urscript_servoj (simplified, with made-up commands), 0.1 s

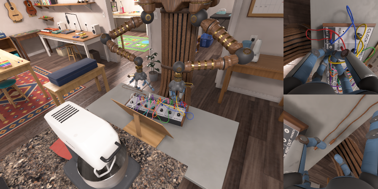R joints 48 74 -131 129 50 -71 -85, 397 -149 57, -1 0 -100, -100 3 1, 44, tips 0 -32 163, 146 0 158, 0 31 163, -146 0 157. L joints 71 67 -114 127 58 -86 -64, 475 268 122, 0 0 -100, 59 81 0, 5, tips 0 9 178, 13 -1 179, 0 -15 179, -11 0 178. Torso joints 427. Base. Camera 1362 641 879, -62 -51 -59, -58 81 -9
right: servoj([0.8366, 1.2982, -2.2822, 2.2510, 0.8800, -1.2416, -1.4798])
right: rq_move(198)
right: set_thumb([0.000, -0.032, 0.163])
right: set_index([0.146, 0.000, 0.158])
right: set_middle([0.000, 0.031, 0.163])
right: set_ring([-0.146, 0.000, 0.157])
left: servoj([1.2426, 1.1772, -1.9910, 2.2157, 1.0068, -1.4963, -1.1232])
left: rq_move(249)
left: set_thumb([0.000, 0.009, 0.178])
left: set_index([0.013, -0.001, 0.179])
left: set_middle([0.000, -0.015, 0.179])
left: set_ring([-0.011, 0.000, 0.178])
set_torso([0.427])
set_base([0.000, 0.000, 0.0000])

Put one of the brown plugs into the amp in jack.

right: set_middle([0.000, 0.031, 0.162])
left: servoj([1.2403, 1.1749, -1.9916, 2.2054, 1.0149, -1.4950, -1.1299])
left: rq_move(255)
left: set_thumb([0.000, -0.012, 0.164])
left: set_index([-0.019, 0.000, 0.156])
left: set_middle([0.000, 0.018, 0.156])
left: set_ring([0.019, 0.000, 0.155])
set_base([0.000, 0.000, -0.0003])
